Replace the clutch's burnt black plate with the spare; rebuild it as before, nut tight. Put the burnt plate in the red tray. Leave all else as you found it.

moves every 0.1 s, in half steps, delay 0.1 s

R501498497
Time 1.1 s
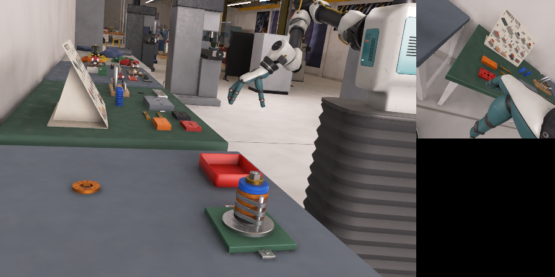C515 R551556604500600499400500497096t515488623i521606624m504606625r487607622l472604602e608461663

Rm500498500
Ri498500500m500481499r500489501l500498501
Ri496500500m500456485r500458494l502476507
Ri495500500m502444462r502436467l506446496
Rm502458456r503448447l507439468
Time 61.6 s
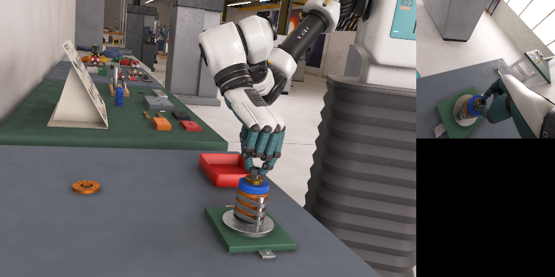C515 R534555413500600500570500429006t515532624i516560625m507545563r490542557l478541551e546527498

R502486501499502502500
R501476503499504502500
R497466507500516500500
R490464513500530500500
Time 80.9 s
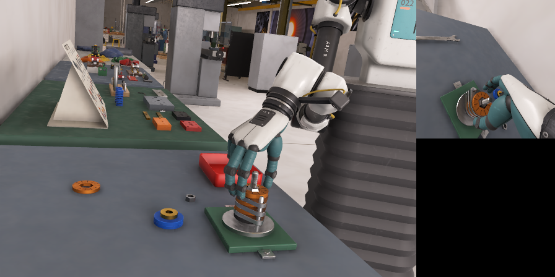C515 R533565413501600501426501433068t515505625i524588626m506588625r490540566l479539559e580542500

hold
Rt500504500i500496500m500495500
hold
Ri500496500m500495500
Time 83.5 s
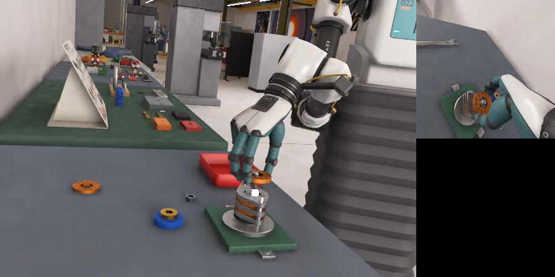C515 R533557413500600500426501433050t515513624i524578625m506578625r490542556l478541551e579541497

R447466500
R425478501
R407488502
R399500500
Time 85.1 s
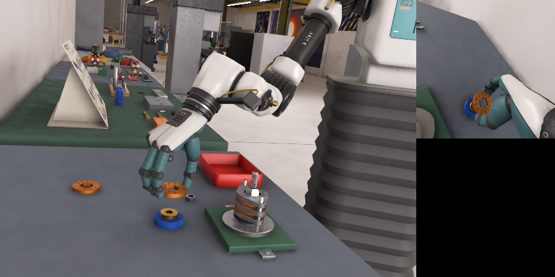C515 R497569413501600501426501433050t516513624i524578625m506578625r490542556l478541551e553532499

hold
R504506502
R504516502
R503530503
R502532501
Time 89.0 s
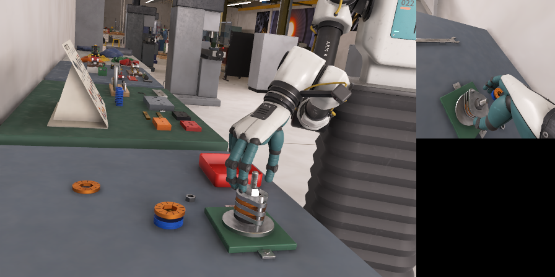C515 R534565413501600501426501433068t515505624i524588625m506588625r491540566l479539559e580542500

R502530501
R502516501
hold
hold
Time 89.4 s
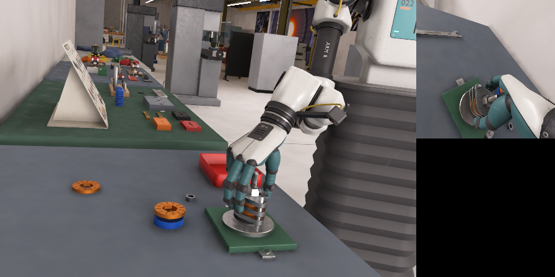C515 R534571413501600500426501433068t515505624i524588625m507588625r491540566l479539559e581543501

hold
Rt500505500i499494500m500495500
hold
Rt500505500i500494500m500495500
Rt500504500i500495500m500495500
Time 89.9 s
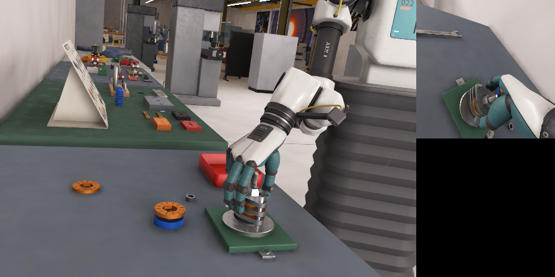C515 R533571413501600500426501433059t515509624i523583625m506583625r491540566l479539559e581543501

Rt500504500i500495500m500495500
Rt500504500i500500501m500495500
Rt500505500i500498500m500498499
Rt500516498i499492499m500493498r499500498l500501498
Rt501526496i499486498m499488497r500500497l501500497
Rt502528495i499485498m499486497l501500497
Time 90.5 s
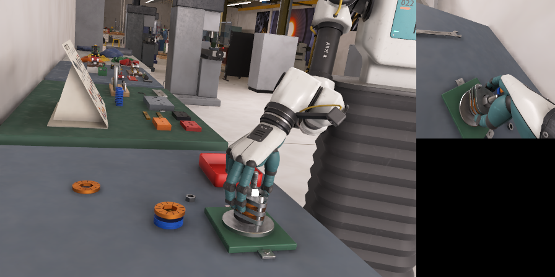C515 R533571413501600500426501433053t515513624i524580625m506580625r490540565l479539558e581543501

Rt502529494i499484498m500485497r500500497l501501498
Rr500500497l501500498
Rm500485496l500500498
Rr500500497l500500498
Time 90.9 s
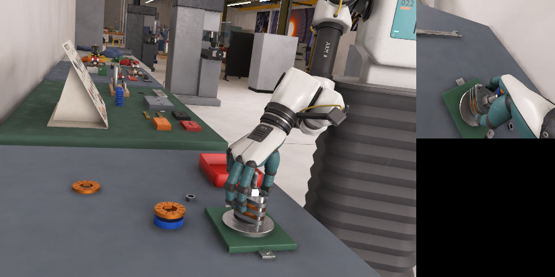C515 R533571413501600500426501433051t515513625i524580626m507579625r490540561l479539555e581543501

hold
R504494502r500501497l500501498
R504482502
R502466501
R502442501i498484497r499501498l500501499
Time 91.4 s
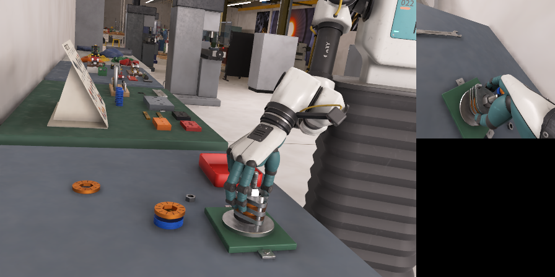C515 R534571413501600501426501433051t516514625i524580626m506579625r491541558l479540552e581543501

R502424501
R502418501
R497424501
R483438499r500501499
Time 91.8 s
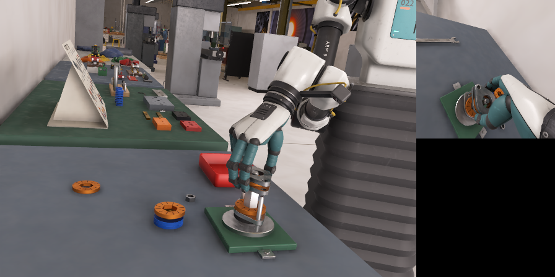C515 R533560413500600500426501433051t516513625i524579625m506579625r490542556l478541551e580541498

R462452500
R434468501
R409478502
R394492502
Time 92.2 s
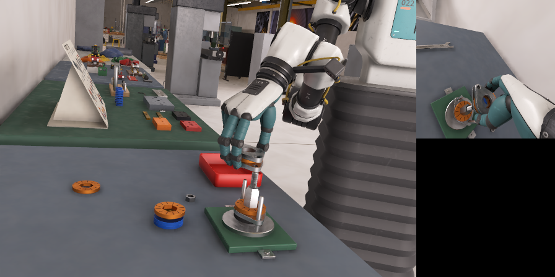C515 R524551413500600501426501433051t516513625i524579625m506579625r490543556l478541551e567537496

R389502502
R403518502
R423530500
R447548500
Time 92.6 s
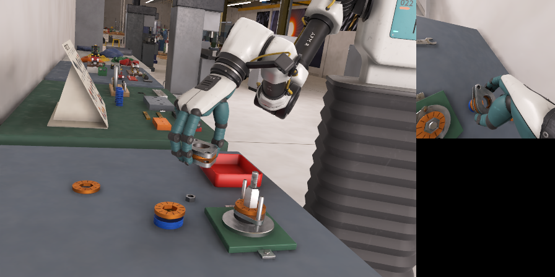C515 R506552413501600501426501433051t516513625i524579625m506579625r490543556l478541551e555532498

R466558502
R484552501
R495538502
R502518501
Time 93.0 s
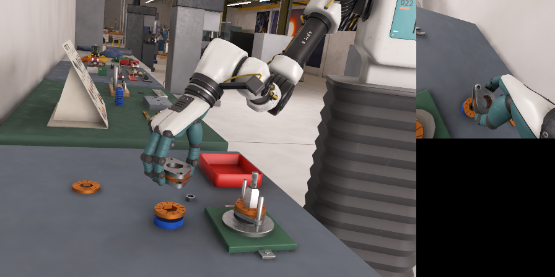C515 R497564413501600501426501433051t516513625i524579625m506579625r490543556l478541551e552532499

hold
hold
hold
hold
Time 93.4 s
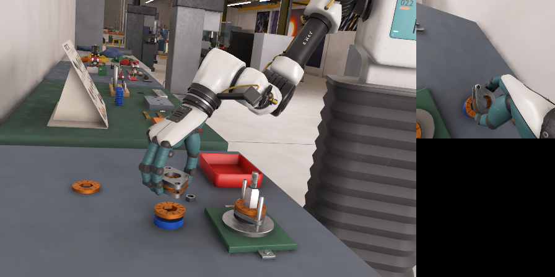C515 R497567413501600500426501433051t516513625i524579625m506579625r490543556l478541551e553532499

R504504502
R502518501502500501500
R502530501
R502530501
R502524501t501530493r500501500
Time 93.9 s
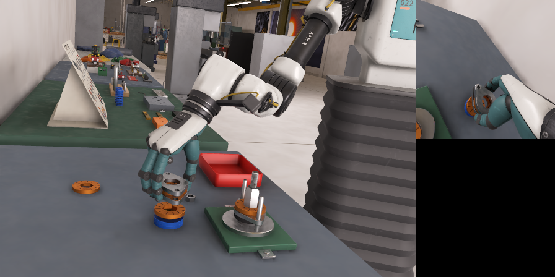C515 R497570413500600501426501433051t516513625i524579625m506579625r490543556l478541551e554532499

R504516502
R502510501
R504508502
hold
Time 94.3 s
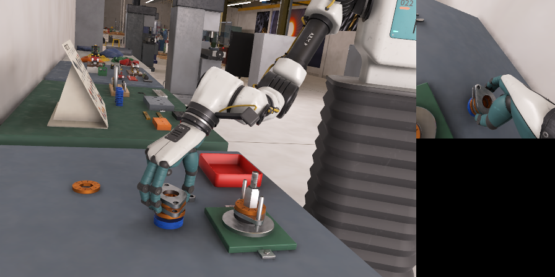C515 R497576413500600501426501433051t515513624i524579625m506579625r490543556l478541551e555533499

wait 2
R502496501
R502498501t501523496i499488498m500489497
Rt500508500i500496500m500496500
Rt500499500i500501500m500501500
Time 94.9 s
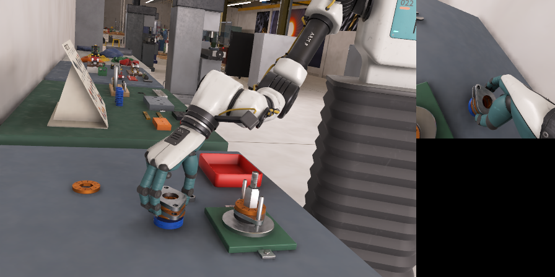C515 R497577413500600501426501433051t515513624i524579625m506579625r490543556l478541551e555533498

Rt500497500i500503500m500503500
Rt500496500i500505500m500505500
Rt501492500i500510500m500509500r500498503l500499502
Rt501494500i500506500m500506500l500498505
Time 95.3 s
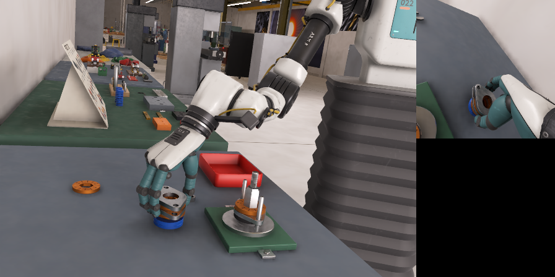C515 R497577413500600501426501433063t515507625i524585626m506585626r490543557l478541552e555533498

Rt500498500r500498507l500499504
R504494502t500501500i500499500r500500504
R504478502r500500503l501500502
R502458501r500500502
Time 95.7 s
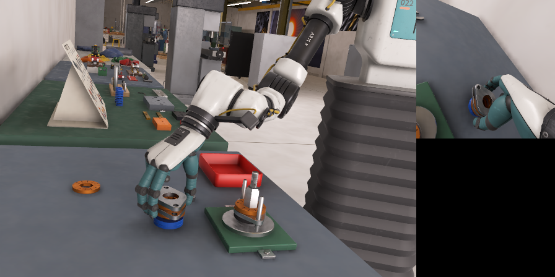C515 R497577413500600501426501433068t515505625i524588625m506588625r490541562l478540556e555533498

R502436501l500500502
R505420502r500500502l500500502
R521408503r500500502
R541406501
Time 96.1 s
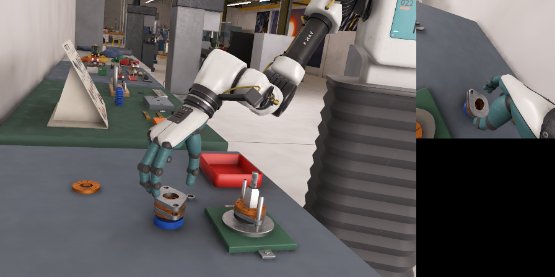C515 R498562413500600501426501433068t515506625i524588625m506588625r490541565l478540559e553532499

R572418500r500499501
R596440502l501499501
R611466502500500500500
R616486502
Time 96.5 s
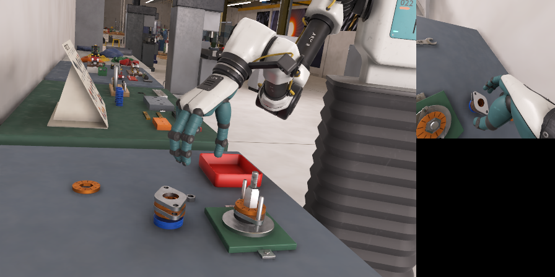C515 R514550413500600501426500433068t515506625i524588625m506588625r490540566l479539560e561535496

R607504501
R593516503
R563532502500500500500
R537544501498498499500
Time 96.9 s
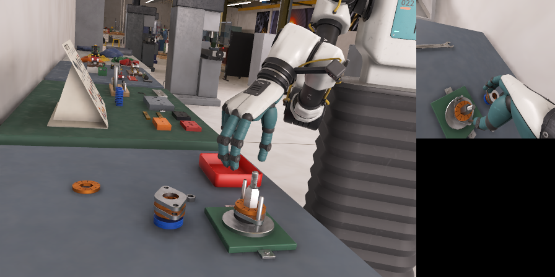C515 R531552413500600501426500433068t515506625i524588625m506588625r490540566l479539560e574539495

R514560502
R505570502
R504572502
R502566501
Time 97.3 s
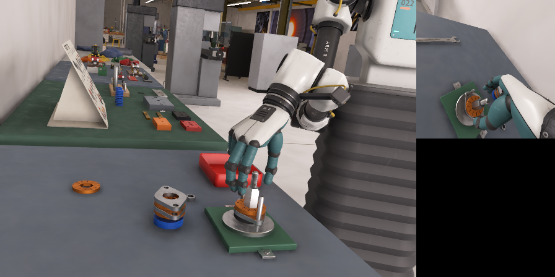C515 R533566413500600500426500432068t515506625i524588625m506588625r490540566l479539560e580542500

R504552502
R502538501
R502520501
R502508501
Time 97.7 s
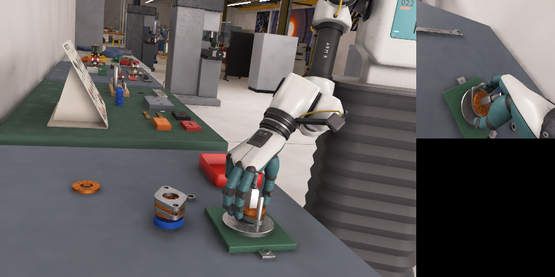C515 R534575413500600500426500432068t515506625i524588625m506588625r490540566l479539560e581543502

hold
hold
Rt500504500i500495500m500495500
hold
Rm500495500
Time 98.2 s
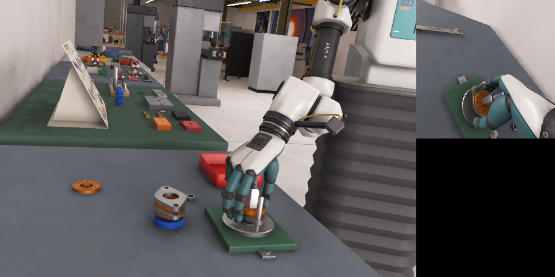C515 R534575413500600500426500432066t515506625i524587626m506587625r490540566l479539560e581543502

Rt500504500i500495500m500495500
Rt500504500i500495500m500495500
Rt500504500i500499500m500495500
Rt500500499m500499500
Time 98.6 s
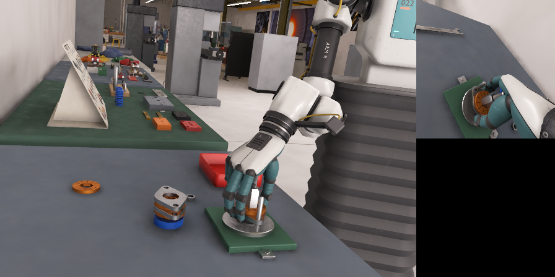C515 R533575413500600500426500432055t515511625i524581626m506580626r490540566l479539560e581543502

Rt500508500i500496500m500496499r500500499l500500499
Rt501516498i499492499m500493498r500500497l500500497
Rt501521497i499489498m500490497l501500497
Ri499490499r500500497
Rt501521497i499488499m499488498r500500497l501501497
hold
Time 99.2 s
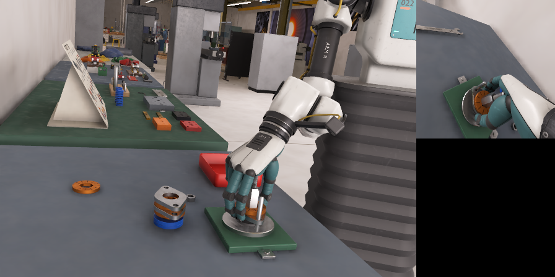C515 R534575413500600500426500432052t515513624i524580625m506579625r490540562l479539556e581543502

Rr500500497
Rr500500497l500500498
hold
R502490501
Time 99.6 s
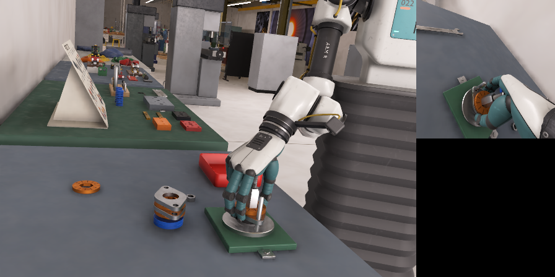C515 R534575413500600500426500432052t515513624i524580626m506579626r491540559l479540553e581543502

R502478501m500489497r499501498l500501498
R502460501
R502440501
R502428501r500502499l500501499
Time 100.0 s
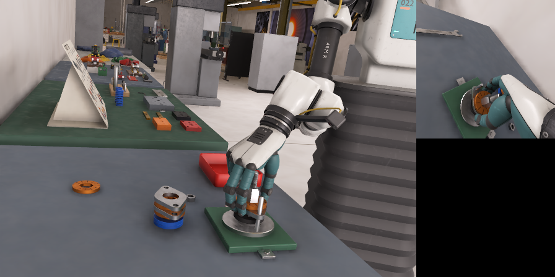C515 R533570413500600500426500432052t515513624i524580626m506579625r490540557l479541551e581543501

R502422501
R502426501
R499434502
R488446501
